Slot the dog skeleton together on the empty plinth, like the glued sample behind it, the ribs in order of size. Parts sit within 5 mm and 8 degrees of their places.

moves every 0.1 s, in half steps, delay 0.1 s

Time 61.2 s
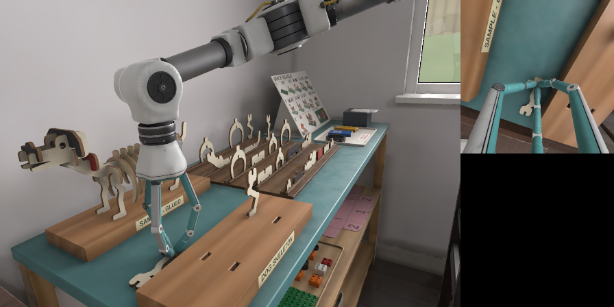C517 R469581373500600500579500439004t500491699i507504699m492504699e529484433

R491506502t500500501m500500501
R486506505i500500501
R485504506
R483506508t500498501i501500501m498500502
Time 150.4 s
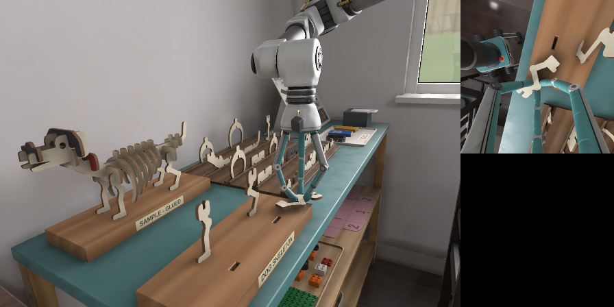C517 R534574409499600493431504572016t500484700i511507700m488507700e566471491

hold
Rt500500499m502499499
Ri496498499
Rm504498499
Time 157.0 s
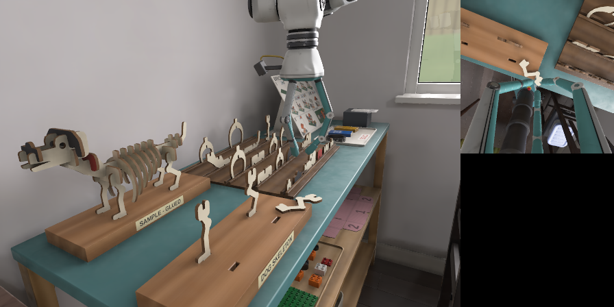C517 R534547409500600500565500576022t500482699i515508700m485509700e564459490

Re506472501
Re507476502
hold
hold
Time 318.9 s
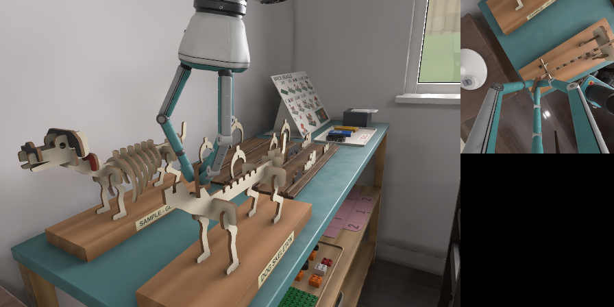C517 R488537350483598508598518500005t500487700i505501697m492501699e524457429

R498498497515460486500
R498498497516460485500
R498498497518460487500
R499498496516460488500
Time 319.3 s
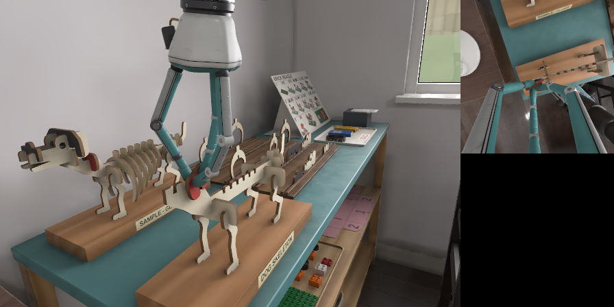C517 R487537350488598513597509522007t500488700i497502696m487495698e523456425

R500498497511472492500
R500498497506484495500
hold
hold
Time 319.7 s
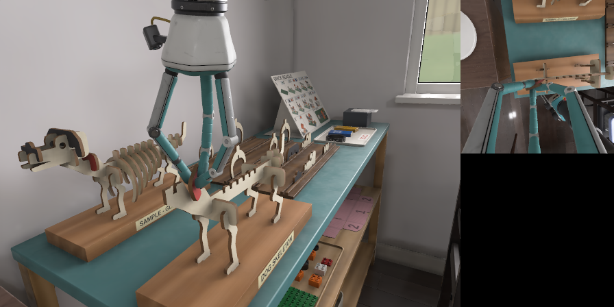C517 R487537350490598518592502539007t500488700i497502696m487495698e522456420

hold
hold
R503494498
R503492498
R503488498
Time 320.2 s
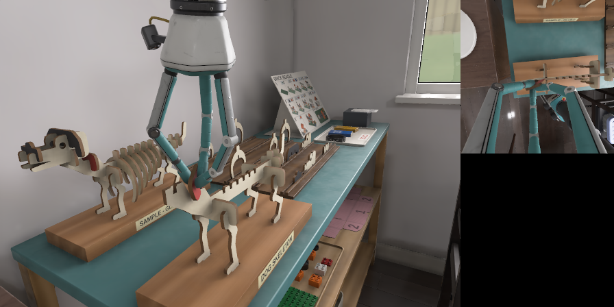C517 R487536350491598518592501540007t500488700i497502696m487495698e522455420

R502484499
R502482499
R502482499500498500500
R503486500496488498500
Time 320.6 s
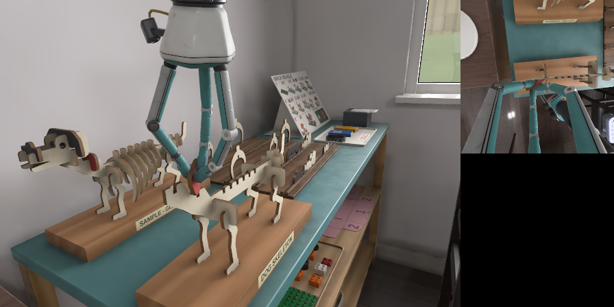C517 R487534350490598518592501540007t500488700i497502696m487495698e522454420

R501490502490476497500
R501494504488468497500
R499496506485462496500
R499498506485462496500
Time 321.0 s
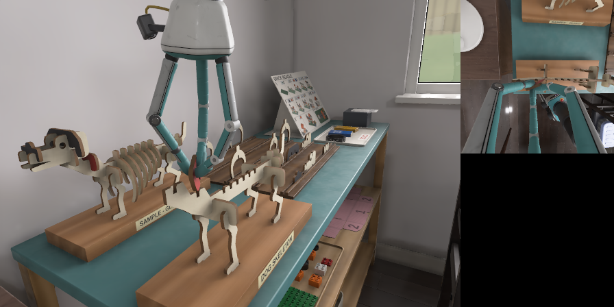C517 R487533350490599513586502551007t500488700i497502696m487495698e523454424

R499498506485462496500
R499498506485462496500
R499498506483462498500
R499498506483462498500
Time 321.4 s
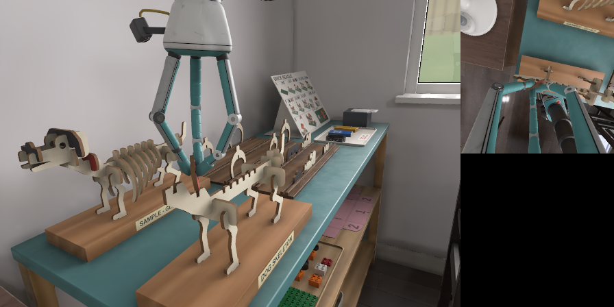C517 R486533351491600502574505567007t500488700i497502696m487495698e524456431

R498498507485462496500
R496498505486462498500
R498498504486462498500
R498498504485462496500
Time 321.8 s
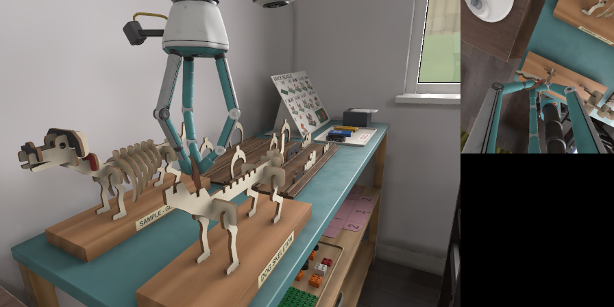C517 R486533351493599492558511581007t500488700i497502696m487495698e526458438

R499500506485462496500
R496500505485460496500
R496498505483460498500
R496498505483462498500
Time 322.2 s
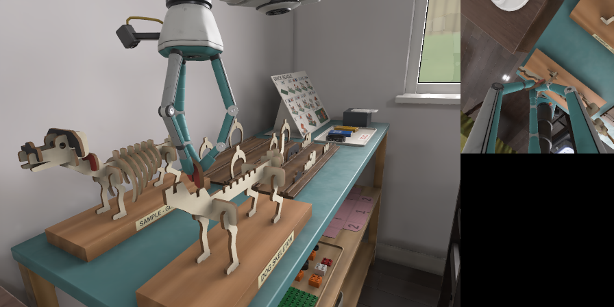C517 R485533352498598483540517590007t500488700i497502696m487495698e528462443

R496500505485462496500
R496498505485462496500
R497500502486462498500
R495500504486462498500
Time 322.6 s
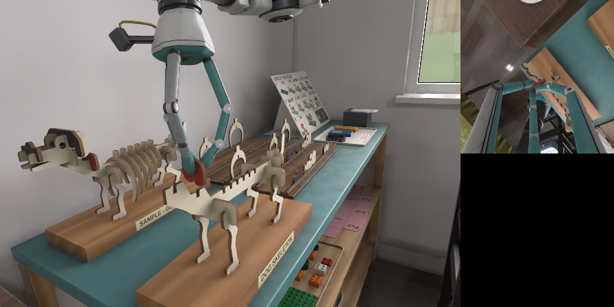C517 R485533352505597474521524595007t500488700i497502696m487495698e529465446

R497500502486464498500
R498502504489474498500
R500506500
R502504499497494500500
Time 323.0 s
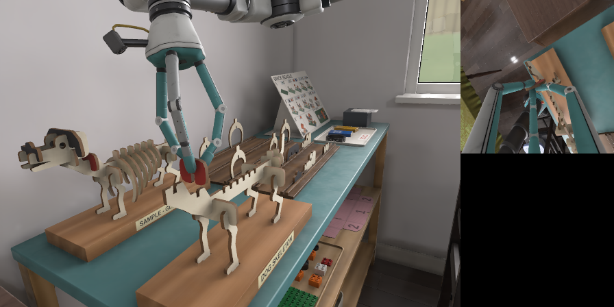C517 R484534353511594469504531595007t500488700i497502696m487495698e530468446

hold
hold
hold
R502504499502500499500
R502506499
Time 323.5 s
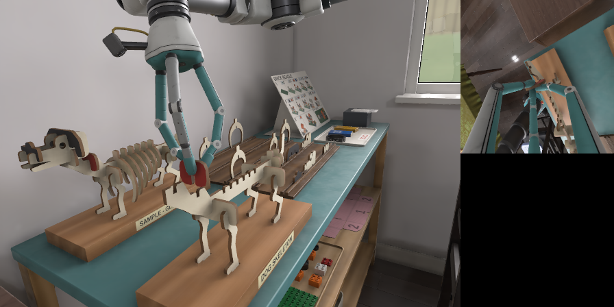C517 R485534353511594468502531595007t500488700i497502696m487495698e530469446

R502508499503500500500
R502508496503500500500
R502506496
R503506498
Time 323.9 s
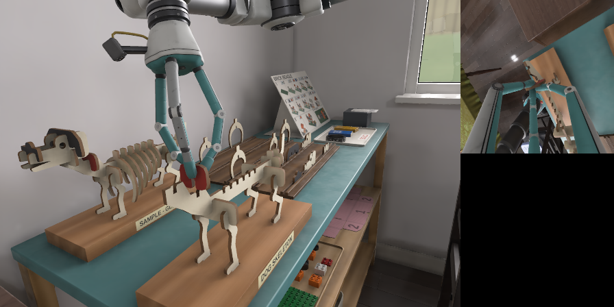C517 R484536353512595470502530595007t500488700i497502696m487495698e530469446

R503506498
hold
R502504499
R502504499
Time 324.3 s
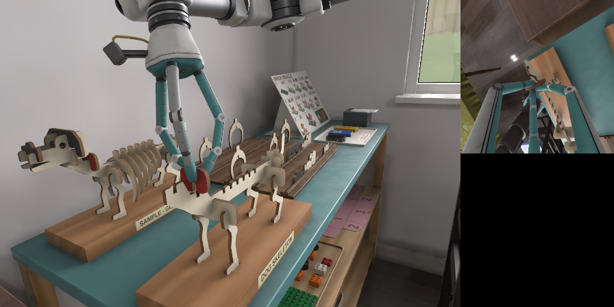C517 R485537353512595470503530595007t500488700i497502696m487495698e530470445

hold
hold
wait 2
R503498498
R504498499
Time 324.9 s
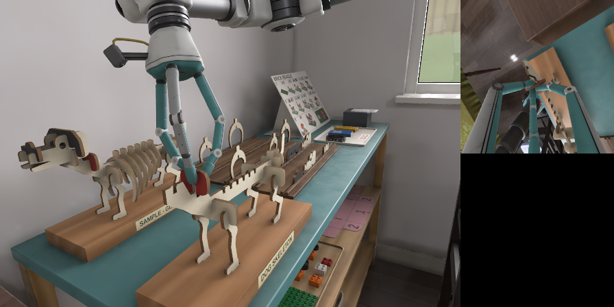C517 R485538353512595470503530595007t500488700i497502696m487495698e530470445

R506498501
hold
hold
R503498500
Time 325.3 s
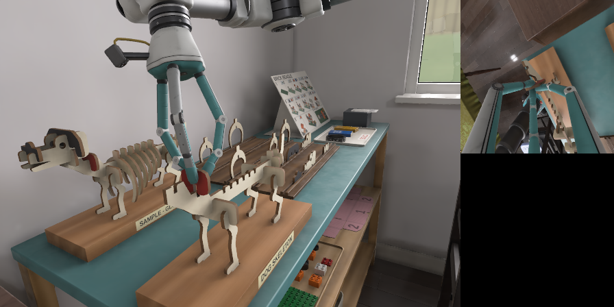C517 R485538353512595470502530595007t500488700i496502696m487495698e530470446

hold
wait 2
Rt500486500i509500503m493504500
Rt500490498i515500503m488507499
Rt500491497i520500504
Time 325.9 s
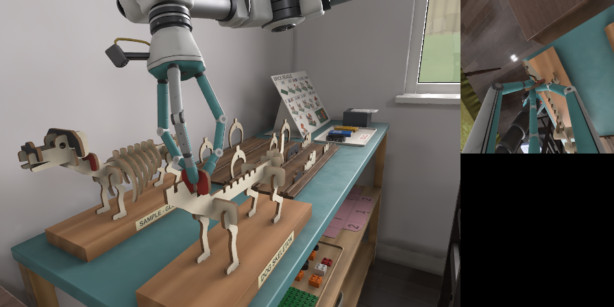C517 R485538353512595470503530595008t500485700i497501696m486495698e530470446

Rt500487499i507501501m496504500
Rt500491502i497500500m503499501
Rt500495502i485500497m505498501
Rt500502501i490500498m506501501
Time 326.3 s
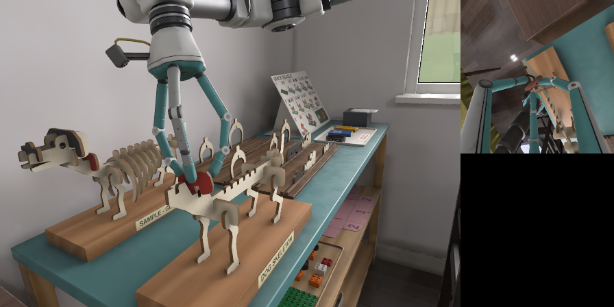C517 R485538353512595470503530595031t500468699i511502699m477502698e530470446

Ri496500499m505504501
Rt500502500m504505501
Rm503504501
hold
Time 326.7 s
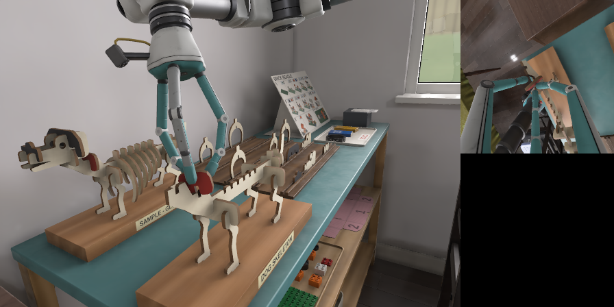C517 R485538353512595470503530595020t500470700i502502698m484505699e530470446

hold
R505496494505510504500t500507500i517509502m495504500
R507494490512518506500
R509492486517526510500
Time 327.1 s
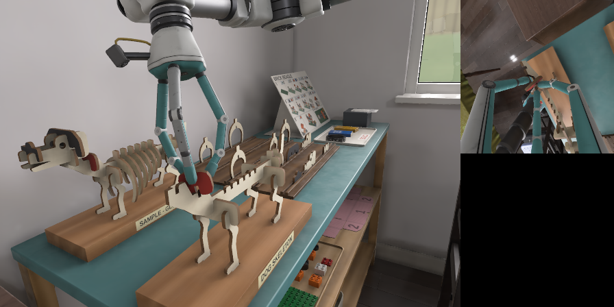C517 R485538353510595471505529596025t500475700i511507699m483509700e530470446

R508492484520528513500
R508492484520530513500
R508492484518528511500
R506494488513522508500
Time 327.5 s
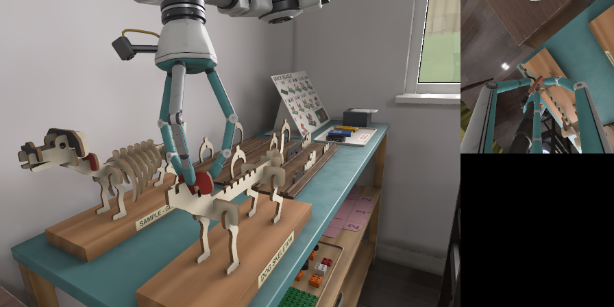C517 R485537352501598480518520596031t500478700i519511700m481511700e529466444

hold
hold
hold
R502498499501500502500
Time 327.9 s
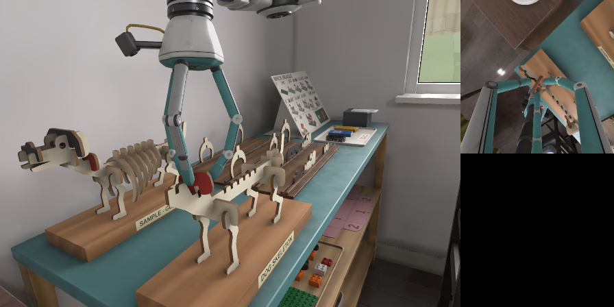C517 R485537351497599484525516596031t500478700i519511700m481511700e528463442

hold
hold
Ri493495500m508496500
Rt500511502
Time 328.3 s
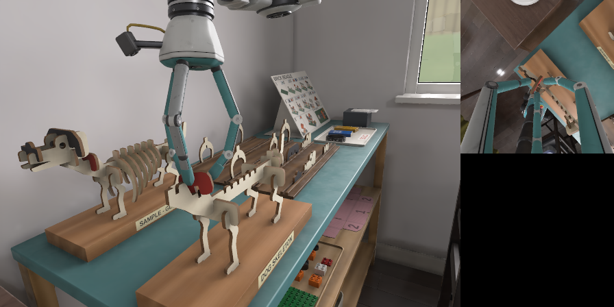C517 R485537351496599484524516596031t500478700i519511700m481511700e528463442

Rt500507503
Rt500513500i498499500
Rt500509498
Rt500506498
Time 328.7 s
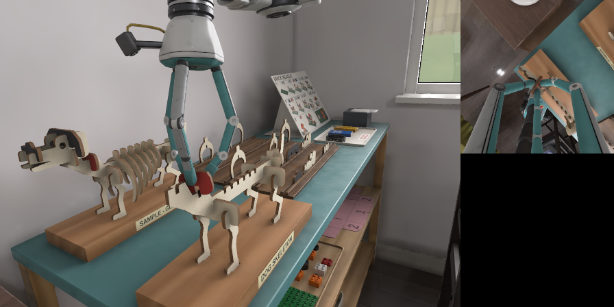C517 R485537351496599484524516596012t500490701i512507700m488507700e528463442

Rt500506497m500499499
Rt500508495i499497499m500497498
Rt500509495i499496499m501496498
Ri499494499m501494498
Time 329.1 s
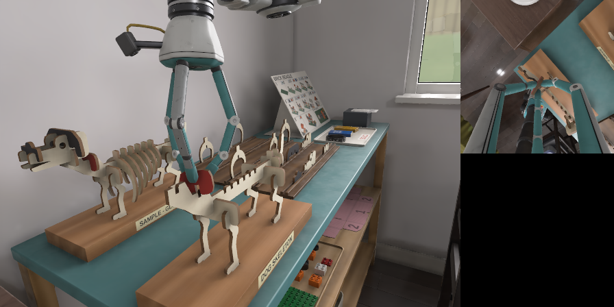C517 R485537351496599485524516596011t500493699i511509700m488509699e528463442

Rt500508497i499492499m502492499
Rt500509498i500491498m502490499
R502496496
hold
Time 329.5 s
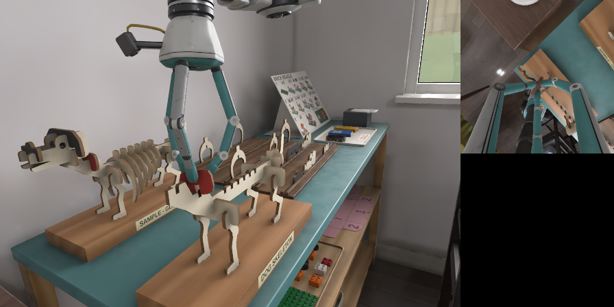C517 R485537351496599485524516596010t500492699i512507699m488507699e528463442

hold
hold
hold
R502496496
hold
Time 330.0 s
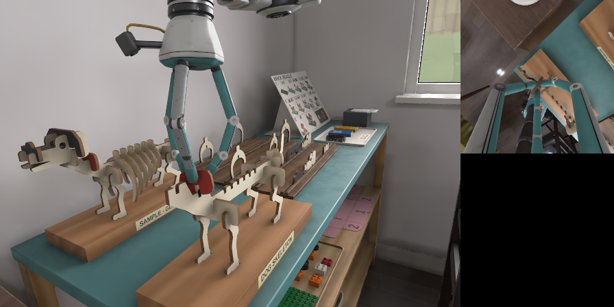C517 R485537351496599485524516596010t500492700i512507699m488507700e528463442

hold
R504498495501510502500
R505498496502518503500
R506498495504526505500
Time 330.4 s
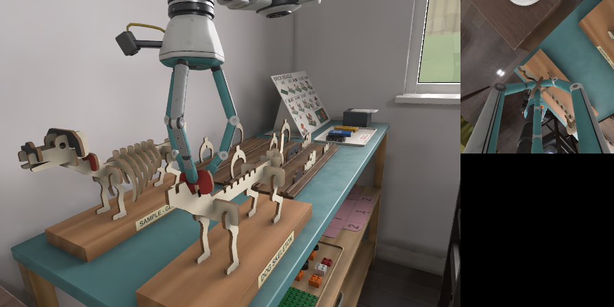C517 R485536351496599485527516595010t500492700i512507699m488507700e528463442

R506498495502530506500
R506498495502530506500
R506498495502530506500
R505498496502530506500
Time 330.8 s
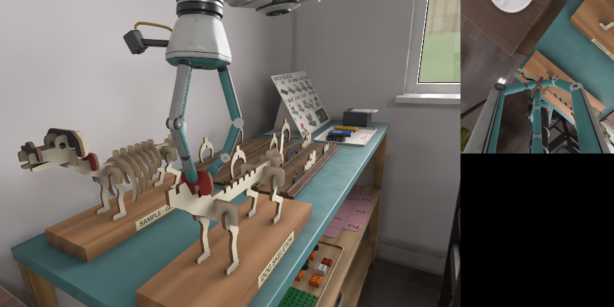C517 R486536351491599487541516590010t500492700i512507699m488506700e527462442

R505498496504530505500e498484497
R505498496
R502498496502508503500
R502498496501500502500
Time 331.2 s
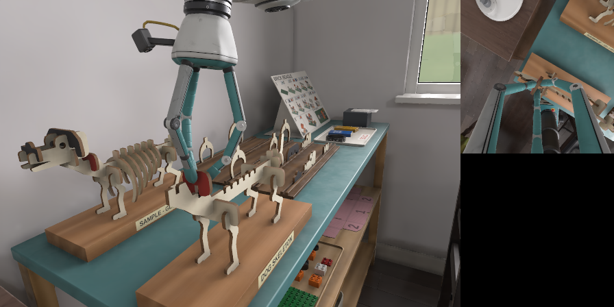C517 R486536351487599490553515584010t500492700i512507699m489506700e527460441

hold
hold
hold
R502502499
R502504499
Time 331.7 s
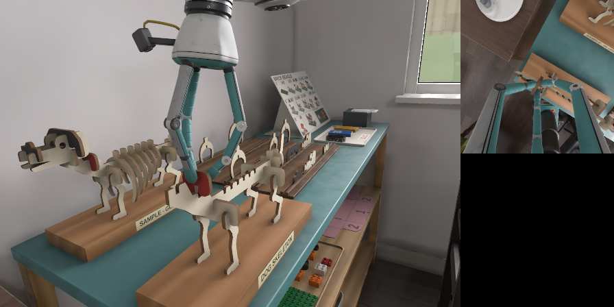C517 R486536351486599491552515584010t500492700i512507699m489506700e527460441

hold
hold
hold
hold
hold
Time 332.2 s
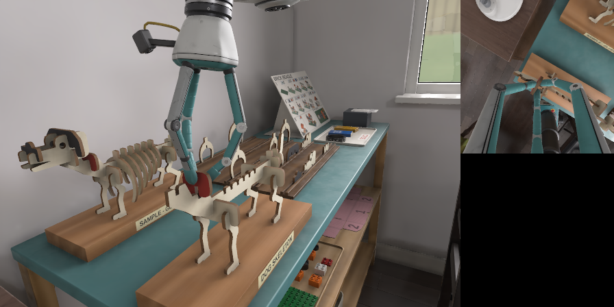C517 R486537351486599490552515584010t500492700i512507699m488506699e527460441

Rt500501500i500500501m500501500
Rt500501500i500500501m500500501
Rt500499500i501500500m499500500
Rt500499499i502500499m498500499
Rt500498499i503501499m497500499
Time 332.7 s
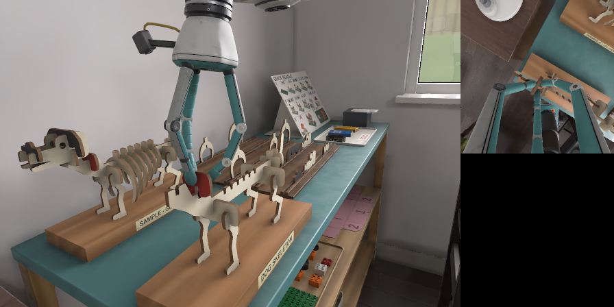C517 R486537351486599490552515584012t500490700i512508699m488507700e527460441

Rt500497500i503501500m497501500
Rt500492500i505502500m495502500
Rm497502500
Rm499501500
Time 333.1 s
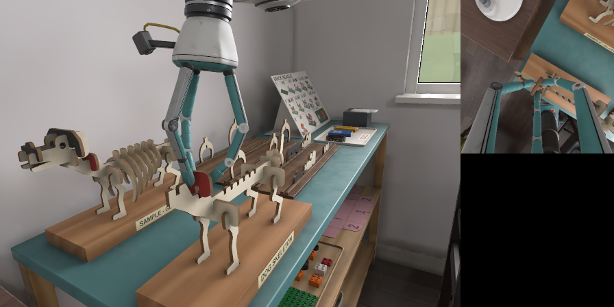C517 R486537351486599491552515584023t500484700i517510699m484509699e527460441

Ri500500501m502499500
R503496498i498499500
R503494498i497499500
R502488496i498499500
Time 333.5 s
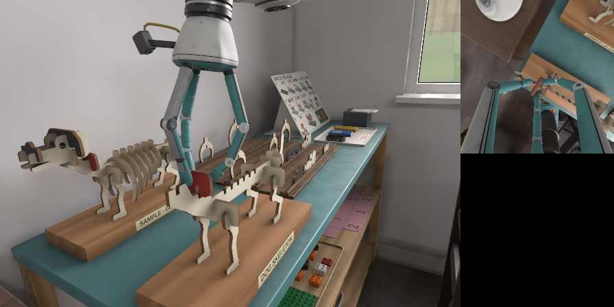C517 R486537351486599491552515584024t500482700i517510699m485509699e527460441

R502484496
R502478496
R502476499
R502478499500508500500
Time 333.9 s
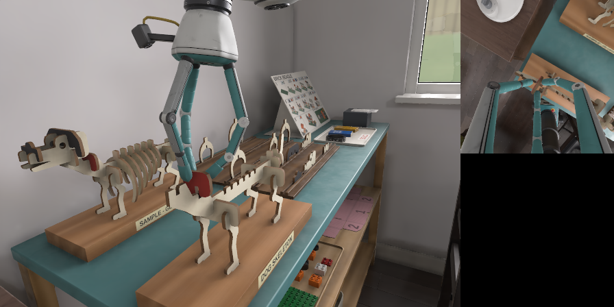C517 R486535351486599490552515584023t500482700i516509700m485509699e527459441

R500484497500522497500
R501488494501534494500
R501492494501542492500
R501494494501546492500
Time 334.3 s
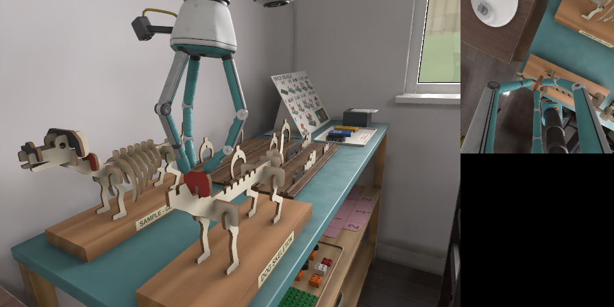C517 R486533351487599492562514577023t500482700i515509699m485509699e526458440

R501494494501548492500
R501494494501548492500
R501494494501548492500
R501494494501548492500
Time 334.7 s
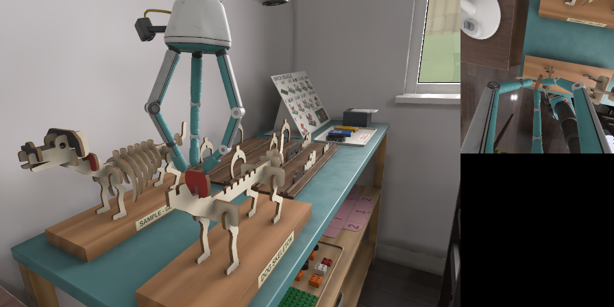C517 R486532350490599496580510559023t500482700i515509699m485509699e526457437

R501494494501548492500
R499494496501548492500
R499494496501548492500
R501496494501548492500
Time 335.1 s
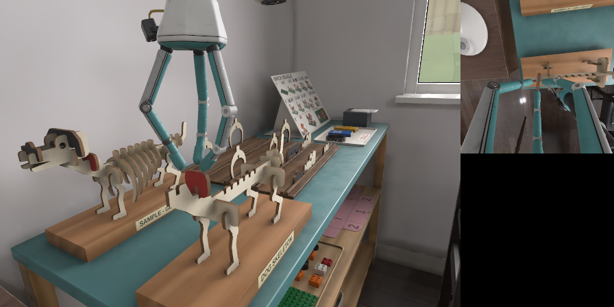C517 R486531350494600498593506536023t500482700i515509699m485509699e525457434

R501496494501548492500
R501496494501548492500
R499494496501546492500
R500494497501538494500
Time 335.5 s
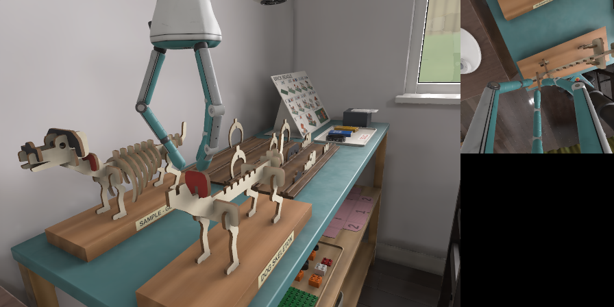C517 R486531350499600500599501510023t500482700i515509699m485509699e524458431

R500496497500526497500
hold
hold
hold
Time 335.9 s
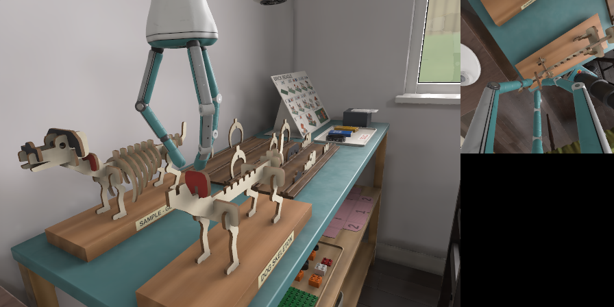C517 R486531350501600500600499496023t500482700i515509699m485509699e524458430

hold
hold
hold
hold
R504498499
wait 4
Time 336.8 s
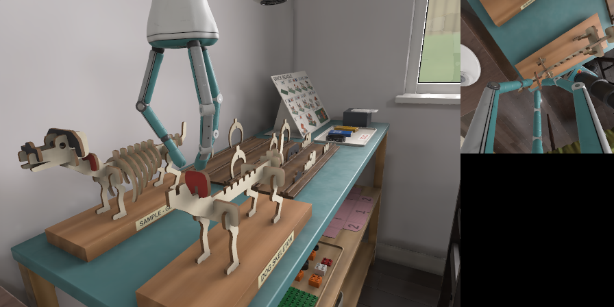C517 R486531350501600500600499495023t500482700i515509699m485509699e524458430

Rt500520495i516509501m484509501
Rt500524491i523513504m479512503
Rt500524490i523513503m480512502
Rt500523488i523513501m481511500
Rt500522487i523513499m483510498
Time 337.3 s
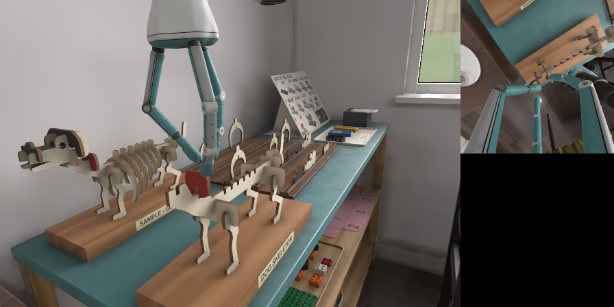C517 R486531350501600500600499495046t500506691i537521703m465520702e524458430

Rt500521486i523513498m485509498
Rt500519484i518510498
Rt500518483i513508498
Rt500516483i510506499m499500500
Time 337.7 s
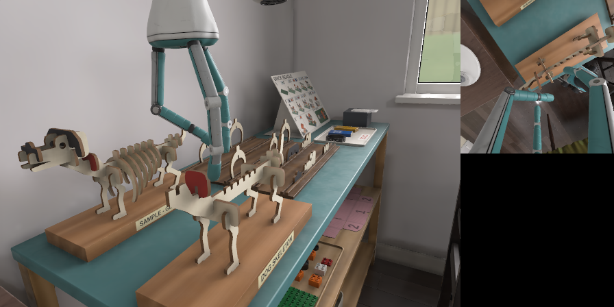C517 R486531350501600500600499495102t500535672i565537701m447531700e524458430

Rt500512488i508505499
Ri507504500
Ri507504499
Ri507504499
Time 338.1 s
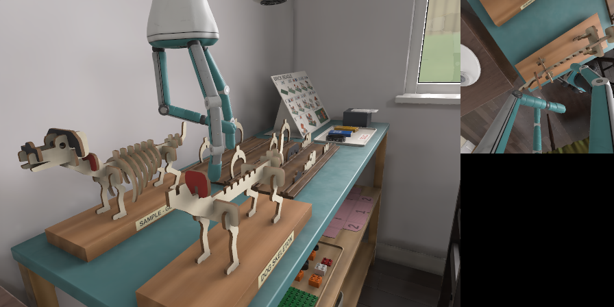C517 R486531350501600500600499495124t500553654i577545700m446531700e524458430

Ri505503499
R502502499500498497500
R506516498499492486500
R510534500498484474500
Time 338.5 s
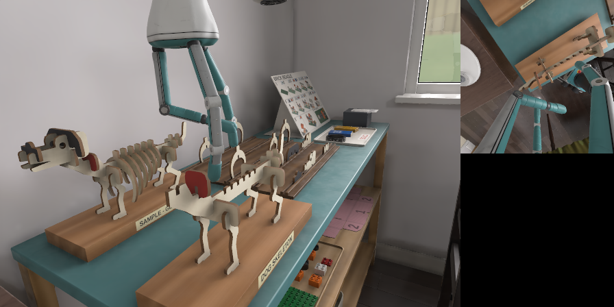C517 R486531350501600500600499496130t500554654i585549699m446531700e524458430

R513550500496478465500
R516556501495476461500
R520558500495478466500
R520556500497482472500
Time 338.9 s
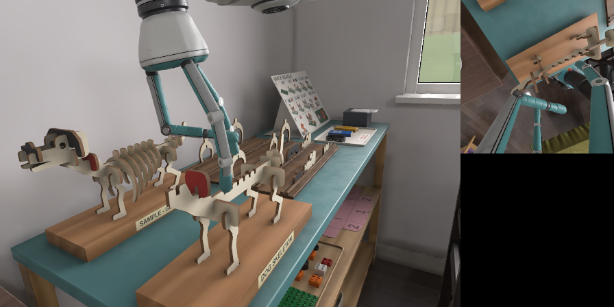C517 R488537350517599500598483506130t500554654i585549699m446531700e524464426

R517550500497488482500
R510538500
hold
R503510498
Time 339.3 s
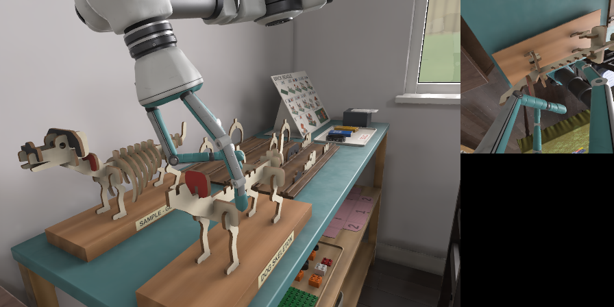C517 R492546350530596500595471514130t500554654i585549699m446531700e524470422

hold
hold
hold
R503502500
R503504500501500502500
